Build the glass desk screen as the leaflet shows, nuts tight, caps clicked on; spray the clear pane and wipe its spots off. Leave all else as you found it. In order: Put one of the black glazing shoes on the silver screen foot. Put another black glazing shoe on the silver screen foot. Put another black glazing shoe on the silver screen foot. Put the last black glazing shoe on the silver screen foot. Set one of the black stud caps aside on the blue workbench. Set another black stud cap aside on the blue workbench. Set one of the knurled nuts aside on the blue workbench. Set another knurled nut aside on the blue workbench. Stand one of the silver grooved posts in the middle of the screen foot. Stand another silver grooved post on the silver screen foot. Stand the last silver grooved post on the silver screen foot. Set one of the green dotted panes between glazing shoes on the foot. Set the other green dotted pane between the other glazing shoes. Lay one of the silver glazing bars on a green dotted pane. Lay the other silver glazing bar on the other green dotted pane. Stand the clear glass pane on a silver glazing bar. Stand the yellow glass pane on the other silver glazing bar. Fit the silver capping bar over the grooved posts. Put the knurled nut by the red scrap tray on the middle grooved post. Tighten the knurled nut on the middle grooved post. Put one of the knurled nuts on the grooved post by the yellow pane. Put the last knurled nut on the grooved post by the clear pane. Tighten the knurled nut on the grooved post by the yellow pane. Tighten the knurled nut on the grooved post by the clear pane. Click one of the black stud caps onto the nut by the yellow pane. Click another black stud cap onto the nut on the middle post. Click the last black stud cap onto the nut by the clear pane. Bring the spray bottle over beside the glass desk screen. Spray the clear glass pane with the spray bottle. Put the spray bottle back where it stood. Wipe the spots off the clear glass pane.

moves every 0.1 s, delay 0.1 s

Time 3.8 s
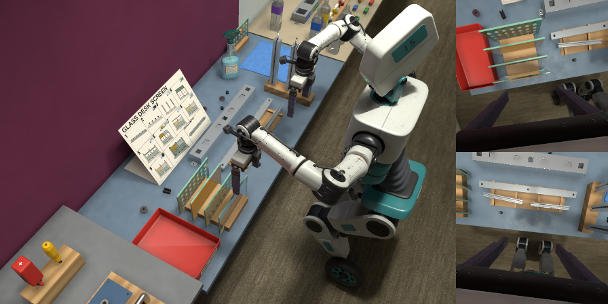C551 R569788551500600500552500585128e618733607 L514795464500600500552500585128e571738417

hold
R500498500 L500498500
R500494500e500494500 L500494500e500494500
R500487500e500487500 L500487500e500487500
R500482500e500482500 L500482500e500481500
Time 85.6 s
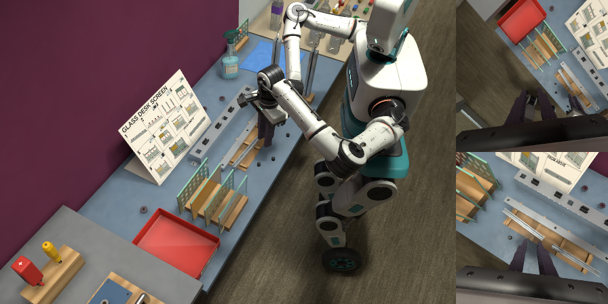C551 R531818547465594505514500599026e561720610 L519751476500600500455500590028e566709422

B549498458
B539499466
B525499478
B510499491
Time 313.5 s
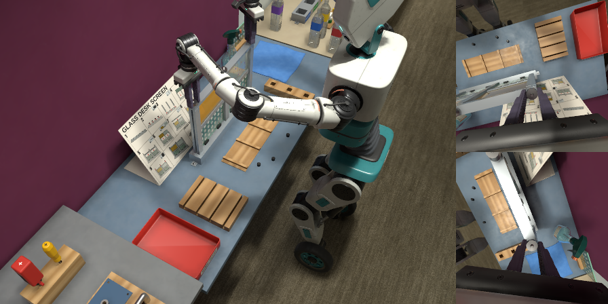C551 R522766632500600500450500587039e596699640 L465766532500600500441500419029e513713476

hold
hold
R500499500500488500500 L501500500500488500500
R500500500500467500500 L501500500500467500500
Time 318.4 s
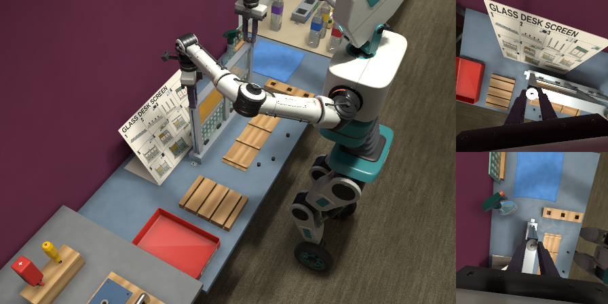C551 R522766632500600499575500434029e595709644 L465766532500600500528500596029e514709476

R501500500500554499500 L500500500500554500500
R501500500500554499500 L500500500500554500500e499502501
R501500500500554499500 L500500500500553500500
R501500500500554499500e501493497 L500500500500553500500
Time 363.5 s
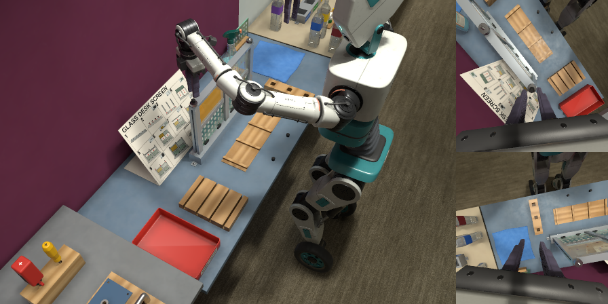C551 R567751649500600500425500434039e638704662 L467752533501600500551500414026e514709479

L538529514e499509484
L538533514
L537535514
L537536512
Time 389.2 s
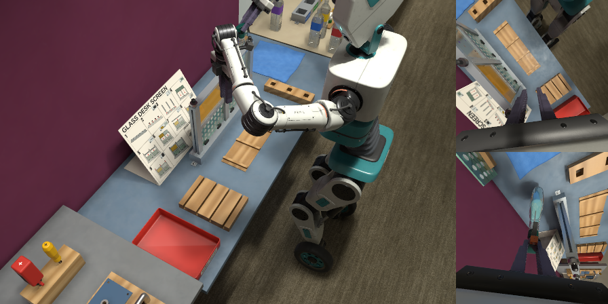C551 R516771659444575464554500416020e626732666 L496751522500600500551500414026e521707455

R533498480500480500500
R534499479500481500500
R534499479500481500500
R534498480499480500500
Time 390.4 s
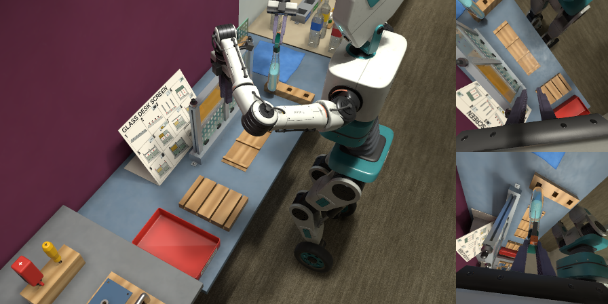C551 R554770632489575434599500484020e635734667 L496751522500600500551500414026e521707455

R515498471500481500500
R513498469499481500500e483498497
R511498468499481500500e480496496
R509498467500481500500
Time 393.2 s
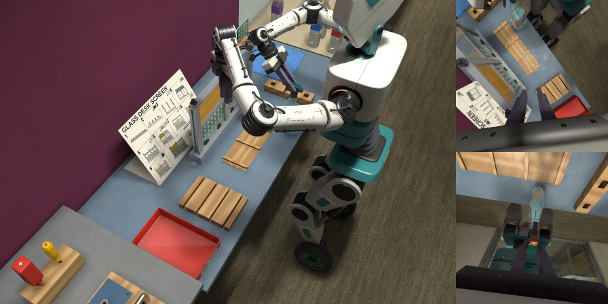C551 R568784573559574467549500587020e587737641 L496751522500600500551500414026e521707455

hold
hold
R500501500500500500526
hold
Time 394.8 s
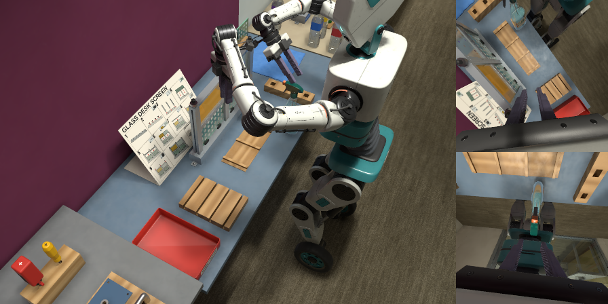C551 R568769573554575461559500581046e590726644 L496751522500600500551500414026e521707455

R500495500499518499500
R500499500499518500500
R500501501499518500500
R499501501499518500500
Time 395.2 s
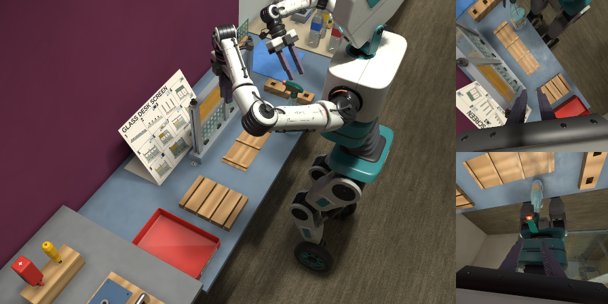C551 R568767573540574445581501559046e602726654 L496751522500600500551500414026e521708455

R499502501499518500500
R499503501499518499500
R499504502499518499540
R499505502499518500540
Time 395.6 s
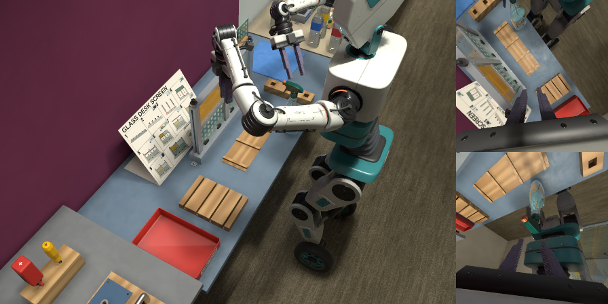C551 R568768573526573436592501538046e610727659 L496751522500600500551500414026e521708455

R499505502499518500540
R499505503499517500540
R499505503500517500540
R499505503500518500520
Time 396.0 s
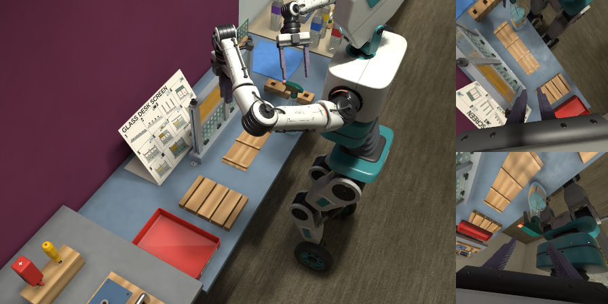C551 R568771574508572431599501512086e622728664 L496751522500600500551500414026e521708455

R499506503499518500500
R499507503499518500500
R499508504500518499500
R498508504500518499500
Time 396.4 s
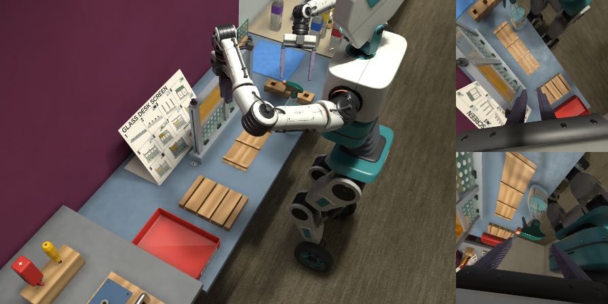C551 R567773576488572431599501484104e633729667 L496751522500600500551500414026e521708455

R499510504499518500500
R499512504499518500500
R500517504499515500500
R500526503500511500500e512504501
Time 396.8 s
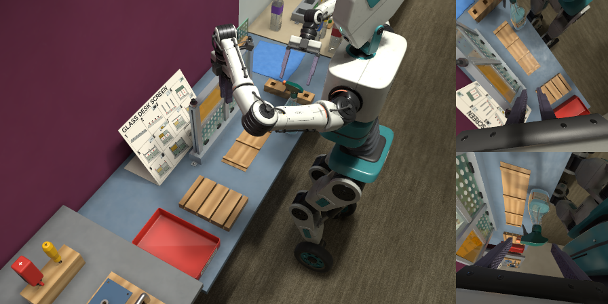C551 R567779577469571437590500456104e645730668 L496750522500600500551500414026e521708455

R500528502500506500500
R500521501
R500513500
hold
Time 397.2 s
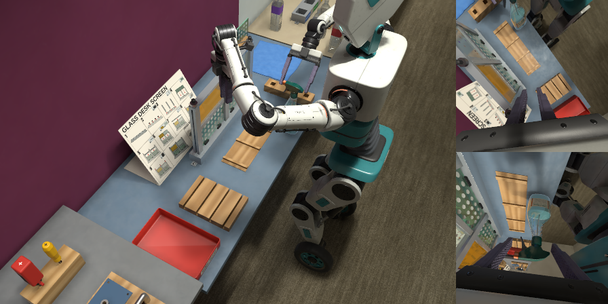C551 R567788578466571438587500451104e647732668 L496751522500600500551500414026e521707455

hold
hold
R497504497
R494510493
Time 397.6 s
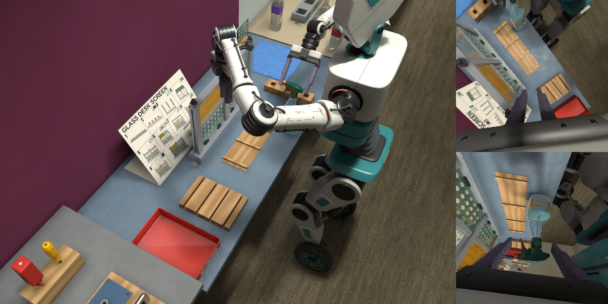C551 R566789578466571438587500451104e646733668 L496751522500600500551500414026e521707455

R491517488
R489520484500500500484
R491517486
R494512490
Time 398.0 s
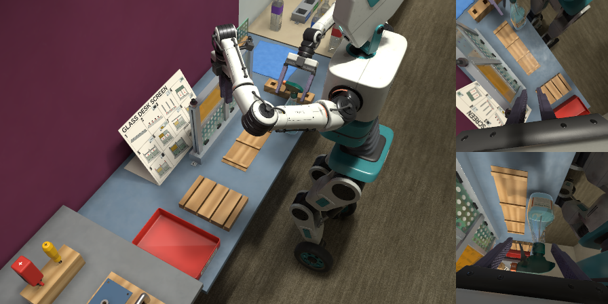C551 R562797572466571438587500452104e637735668 L496751522500600500551500414026e521707455

R497506495
hold
hold
R501500500500500500480
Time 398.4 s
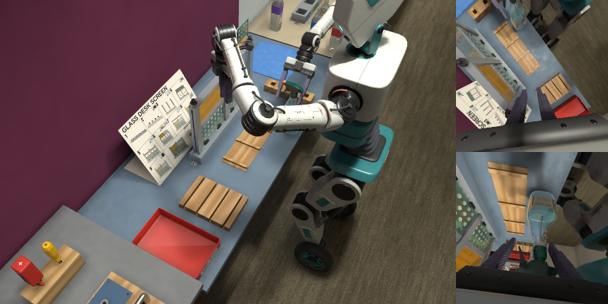C551 R561799570466571438587500451088e633737667 L496751522500600500551500414026e521707455

hold
R500500500
hold
R500500500500500500489
R502500499
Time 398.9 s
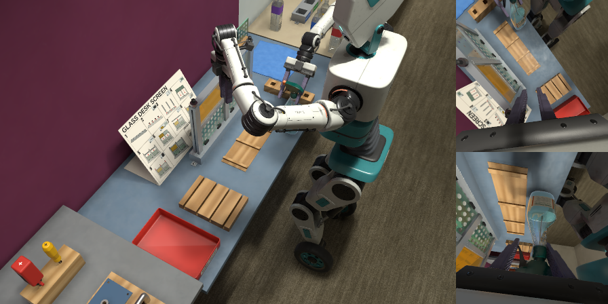C551 R561799570466571438587500451062e633737667 L496751522500600500551500414026e521707455

R503500499500500500490
R505500498500500500490
R504500498500500500490
R503500498500500500490
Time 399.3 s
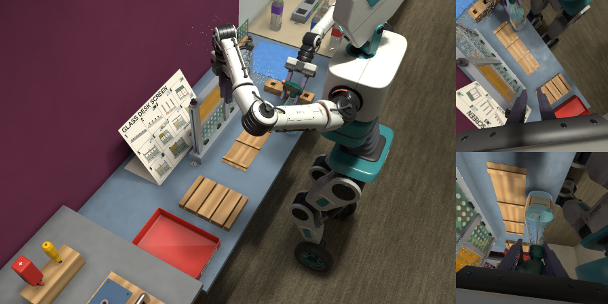C551 R563799570466571438587500451048e634737667 L496751522500600500551500414026e521707455

R501500499500500500508
R499500500
R497500501500500500516
R496500502
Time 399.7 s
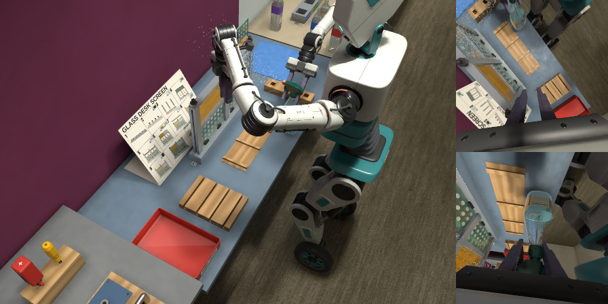C551 R563799569466571438587500451048e634737667 L496751522500600500551500414026e521707455

R497501502500500499505
R498500502
R499500501500500500487
R501500499
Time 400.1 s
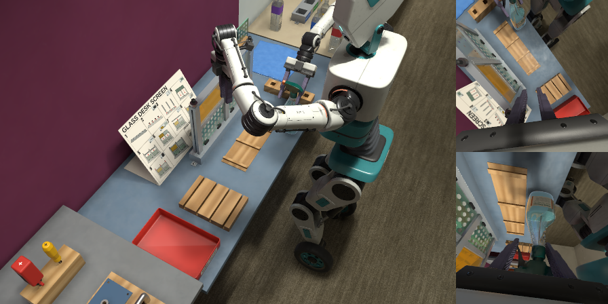C551 R561799570466571438587500451070e633737667 L496751522500600500551500414026e521707455

R503500498500500500470e501498501
R505500497e500497500
R505500498e501498500
hold
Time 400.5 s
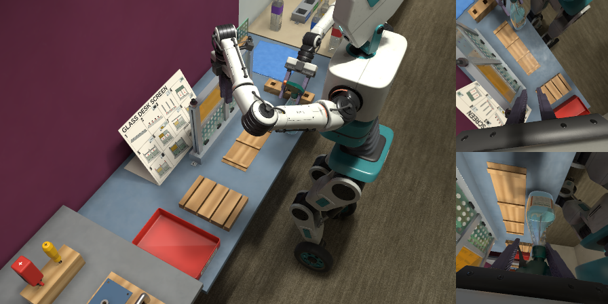C551 R563799569466571438587499451048e634737667 L496750522500600500551500414026e521707455

R500499500500500501509
R498499500
R496499502500500500517
R495499503
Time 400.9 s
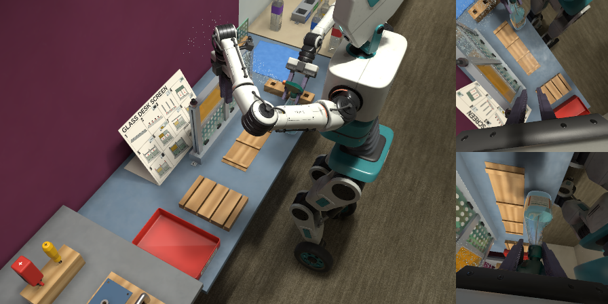C551 R563799569466571438587500451047e633737667 L496751522500600500551500414026e521707455

R496500502500500500516
R498500501
R499500501500500500534
hold
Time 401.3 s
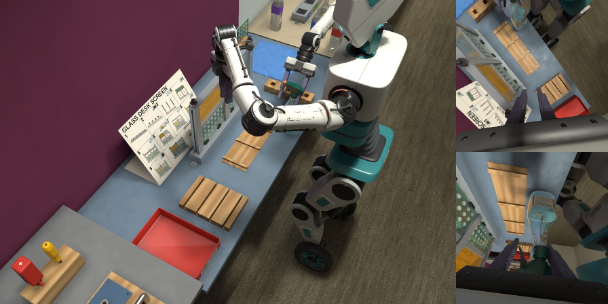C551 R561799570466571438587500451079e633736667 L496751522500600500551500414026e521707455

hold
hold
hold
hold
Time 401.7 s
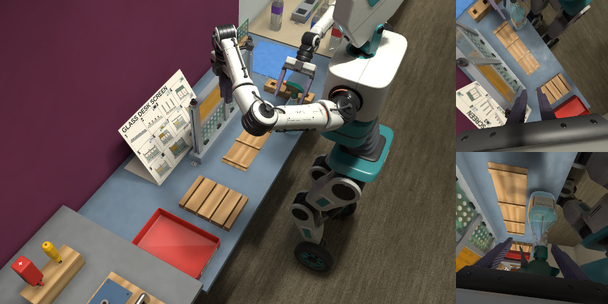C551 R561799570466571438587500451104e633736667 L496751522500600500551500414026e521707455

hold
hold
R500501500
hold
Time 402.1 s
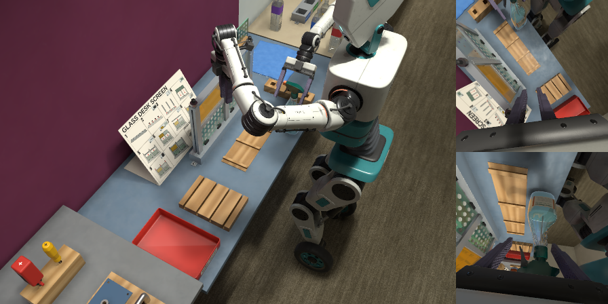C551 R561799570466571438587500451104e633737667 L496751522500600500551500414026e521707455

hold
hold
R502496504
R505490508
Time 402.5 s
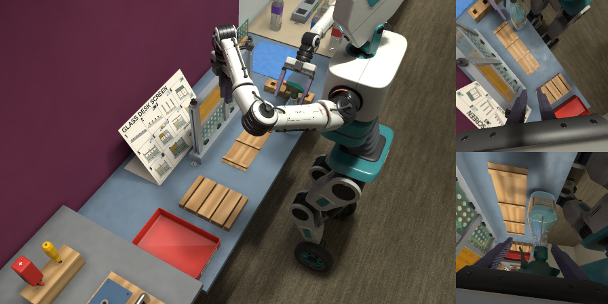C551 R561799570466571438587500451104e634736667 L496751522500600500551500414026e521707455

R510480515
R513471518
R510463514500498500500
R506460506500495500500
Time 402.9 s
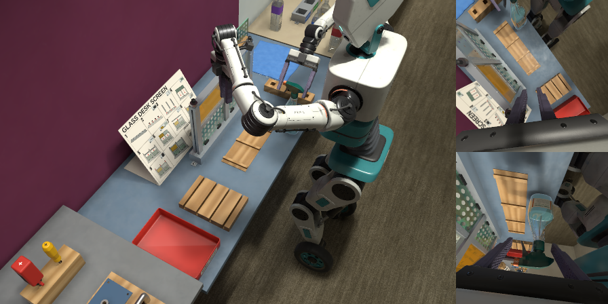C551 R566789577466571438587500451104e645732668 L496751522500600500551500414026e521707455

R502469499500489500500
R501483496501484500500
R501491495500482500500e478495498
R501495496500482500500e478497498
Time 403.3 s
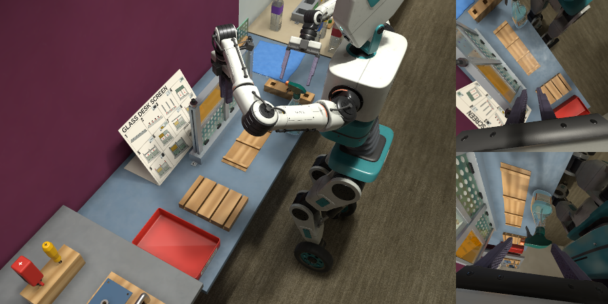C551 R567778577475572435594501465104e642730668 L496751522500600500551500414026e521707455

R501496496500482500500
R501497496501482500500
R501498496501482500500
R501498497500482500500
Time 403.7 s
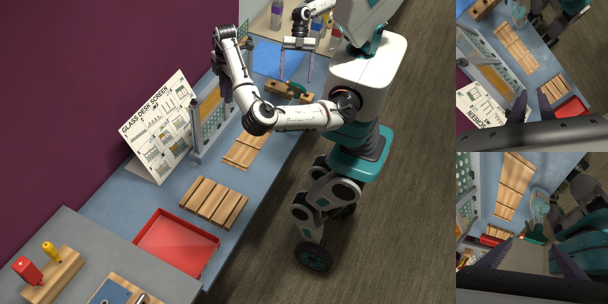C551 R567776575494572431600501492104e632729667 L496750522500600500551500414026e521707455

R501499497500482500500
R501500498501482500460
R501500498501482501460
R501500498501482501460
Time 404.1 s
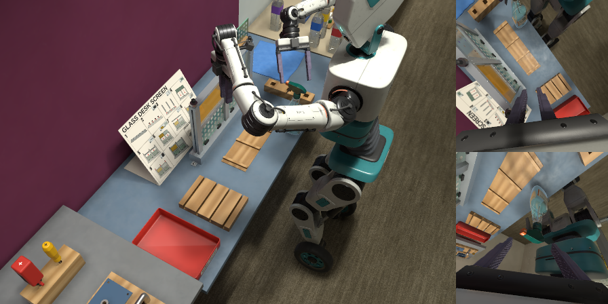C551 R568775574513572432598500520104e620730664 L496751522500600500551500414026e521707455

R502499498501482500500
R501500498501482500500e473497486
R501500499501482500460
R501500499501483500500
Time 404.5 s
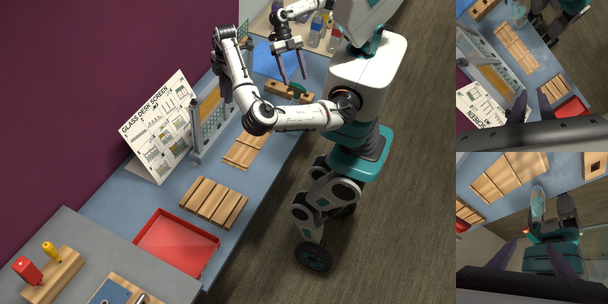C551 R568775573533573440587501549057e606730657 L496750522500600500551500414026e521707455

R500500499500483500500
R500500499500482500500
R500500499501482500500
R500500500501482501500
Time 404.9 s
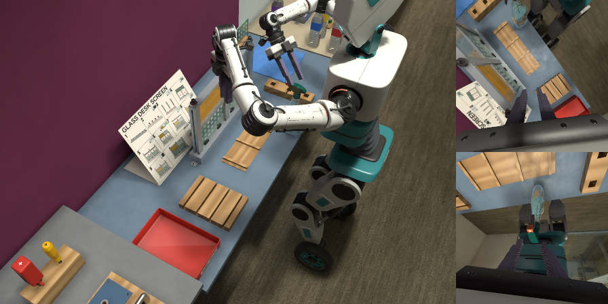C551 R569775573548573452571501571050e595730649 L496751522500600500551500414026e521707455

R500500500501483501500
R500500500501486500500e486495485
R500500500501490500500
R500499501501494500500
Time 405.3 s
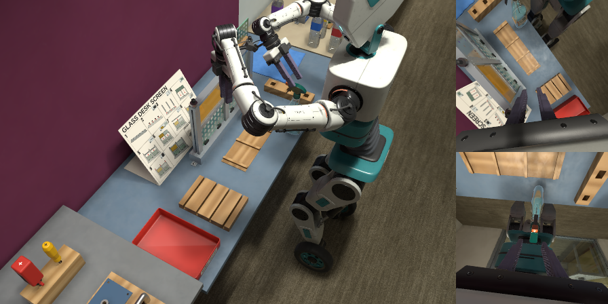C551 R569775573557574465553500585050e589729643 L496751522500600500551500414026e521708455

R500499500500497500500
hold
R500501500
hold
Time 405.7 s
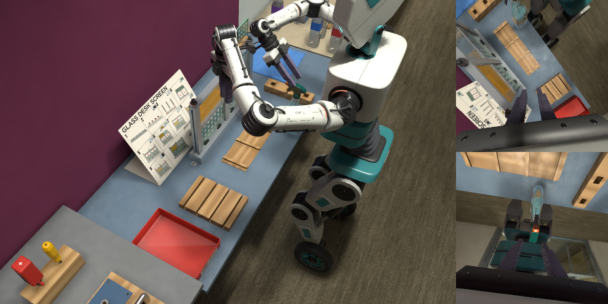C551 R569775573559574467549500587050e588729642 L496751522500600500551500414026e521708455

R500501500
R503504499
R505509498500501501500
R506515498
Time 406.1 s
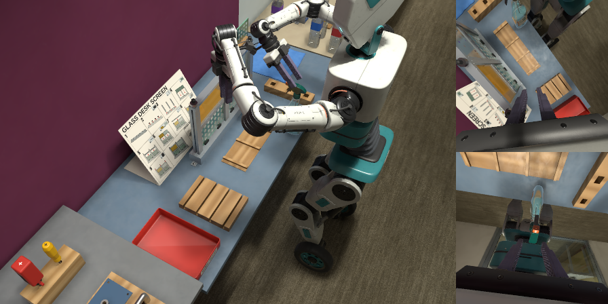C551 R570777573558574467549500587050e588730643 L496751522500600500551500414026e521708455

R507520498500501500500
R504519499500501500500
R501513500
R500506500
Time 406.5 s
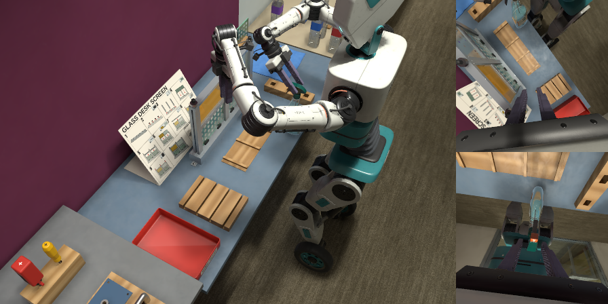C551 R572784572558574466550500586050e590734644 L496751522500600500551500414026e521708455

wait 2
R500500500500500500460
R500500500500500500460
R500500500500500500460
R500500500500500500460
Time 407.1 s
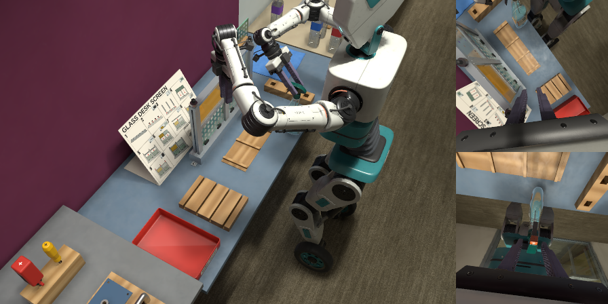C551 R572785572558574466550500586047e590734644 L496751522500600500551500414026e521708455

R500500500500500500475
hold
hold
hold
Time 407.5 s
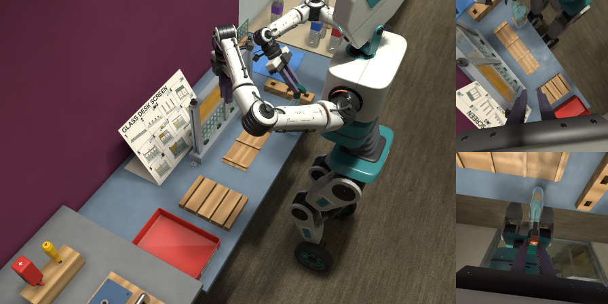C551 R572785572558574466550500586020e590734644 L496751522500600500551500414026e521708455

hold
hold
R500493500
R500485501500501500500
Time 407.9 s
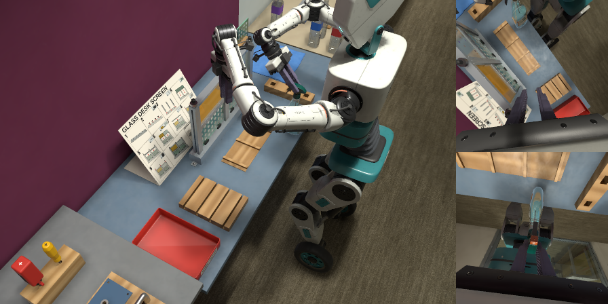C551 R572785572558575466550500586020e590734644 L496751522500600500551500414026e521708455

R499473504500503500500
R498465510500506500500e511481510
R495472521499512500500e520483518
R494485529499516500500e528493524
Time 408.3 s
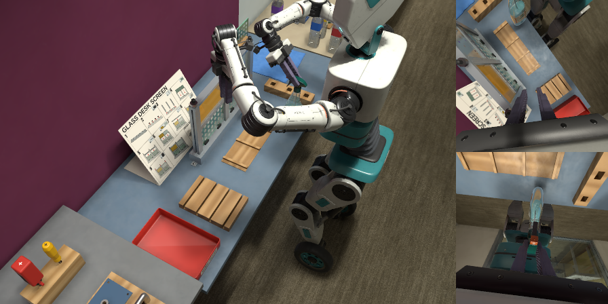C551 R571773575555575462556500583020e595727648 L496750522500600500551500414026e521707455

R494494533500518499500
R493497532500519499500
R493498532500519500500
R493499533500519500500
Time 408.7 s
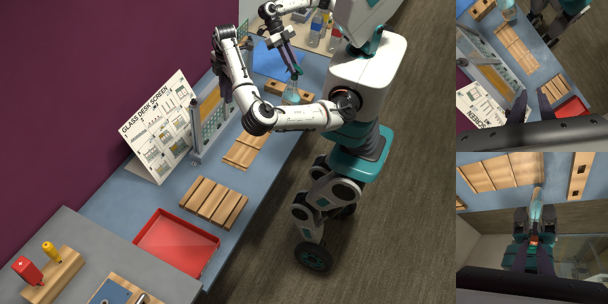C551 R568771589542574448577500563020e608728658 L496751522500600500551500414026e521707455

R493499533500518500500
R492499533500518499500
R492499534500519499500
R492499534500519500500
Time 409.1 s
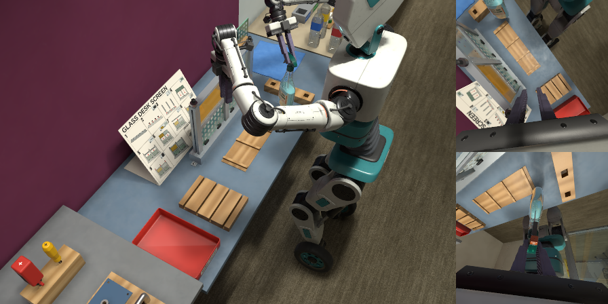C551 R565771602528574439591500542020e618729663 L496751522500600500551500414026e521707455

R492498534500518500500e525497507
R491498533500518500500
R489498532501519500500
R487499532501519500500
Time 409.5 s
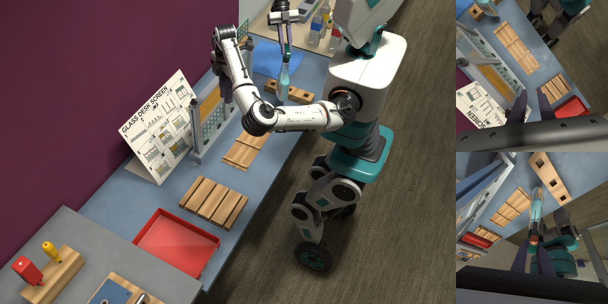C551 R561771619507574434599500511020e631729667 L496751522500600500551500414026e521708455

R485499531500519500500
R483499529500519500500
R481498527500519500500
R478498526500519500500
